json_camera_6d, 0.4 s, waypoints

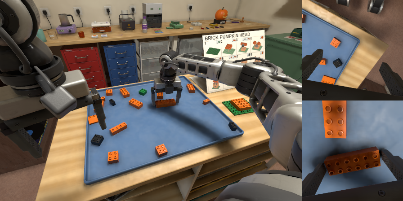R 70 5 662, 0 78 62, 98 -12 15, 108. L -158 70 275, 0 78 62, -84 34 -43, 110. Base. Camera 1223, 0 -78 -62
{"right": {"position": [0.070, 0.005, 0.662], "rotation": [-0.185, -0.613, 0.768, 0.983, -0.115, 0.145], "gripper": 0.108}, "left": {"position": [-0.158, 0.070, 0.275], "rotation": [0.548, 0.522, -0.653, -0.836, 0.342, -0.429], "gripper": 0.110}, "base": [0.000, 0.000, 0.000]}

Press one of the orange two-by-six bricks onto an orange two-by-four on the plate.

{"right": {"position": [0.070, 0.004, 0.663], "rotation": [-0.185, -0.614, 0.768, 0.983, -0.115, 0.145], "gripper": 0.084}, "left": {"position": [-0.158, 0.070, 0.275], "rotation": [0.549, 0.522, -0.653, -0.836, 0.342, -0.429], "gripper": 0.110}, "base": [0.000, 0.000, 0.000]}
